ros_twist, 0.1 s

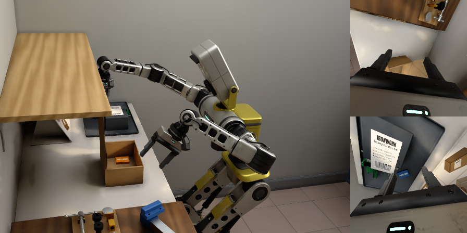R 557 -389 944, 8 -11 -99, 83 56 1, 68. L 452 310 999, 62 -3 -79, 79 -2 62, 85. Base. Camera 784 1537 1779, -28 -86 -43, -96 28 7

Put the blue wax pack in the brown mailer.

right_twist: {linear: {x: 0.030, y: -0.216, z: -0.053}, angular: {x: -0.10, y: 0.00, z: 0.37}}
right_gripper: {position: 0.068}
left_twist: {linear: {x: 0.000, y: 0.000, z: 0.000}, angular: {x: 0.00, y: 0.00, z: 0.00}}
left_gripper: {position: 0.085}
cmd_vel: {linear: {x: 0.000, y: 0.000}, angular: {z: 0.00}}
